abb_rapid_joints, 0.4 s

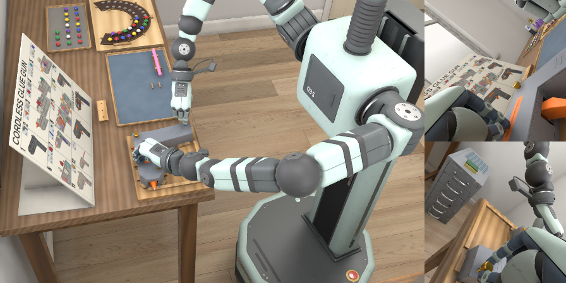R joints 147 29 -8 124 -18 -14 -79, 414 -211 73, -2 1 -100, 49 87 0, 3, tips 13 29 104, 13 50 105, 6 38 52, -8 36 47. L joints 96 11 53 81 -11 5 -77, 569 -131 62, 25 -45 -86, -40 76 -51, 0, tips 11 -40 102, 18 -40 105, 3 -43 105, -11 -42 102. Torso joints 665. Base. Camera 834 740 1096, -32 -60 -73, -90 43 4
T_ROB_R: MoveAbsJ [147.0,28.8,-7.8,124.0,-18.2,-13.7,-79.3], vmax, fine, tool0;
T_ROB_R: g_MoveTo 2.7;
T_ROB_R: Set_thumb [12.7,28.6,104.4];
T_ROB_R: Set_index [13.1,49.6,105.5];
T_ROB_R: Set_middle [5.7,38.2,52.5];
T_ROB_R: Set_ring [-8.3,35.5,46.6];
T_ROB_L: MoveAbsJ [96.1,11.0,53.2,81.5,-11.0,5.2,-76.7], vmax, fine, tool0;
T_ROB_L: g_MoveTo 0.0;
T_ROB_L: Set_thumb [10.6,-40.4,102.0];
T_ROB_L: Set_index [18.2,-39.9,104.7];
T_ROB_L: Set_middle [2.6,-42.6,105.4];
T_ROB_L: Set_ring [-10.5,-41.8,101.7];
Set_torso [664.8];
Set_base [0.0,0.0,0.0];

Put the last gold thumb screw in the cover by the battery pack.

T_ROB_R: MoveAbsJ [146.0,28.8,-7.6,123.9,-18.5,-12.9,-80.3], vmax, fine, tool0;
T_ROB_R: g_MoveTo 0.0;
T_ROB_R: Set_thumb [13.7,42.0,99.5];
T_ROB_R: Set_index [15.1,36.1,100.6];
T_ROB_R: Set_middle [5.7,38.2,52.3];
T_ROB_R: Set_ring [-8.3,35.1,46.9];
T_ROB_L: MoveAbsJ [95.1,10.4,52.8,80.4,-10.6,4.6,-76.6], vmax, fine, tool0;
T_ROB_L: g_MoveTo 0.4;
T_ROB_L: Set_thumb [12.8,-41.1,101.7];
T_ROB_L: Set_index [17.9,-36.3,103.8];
T_ROB_L: Set_middle [3.0,-38.7,104.3];
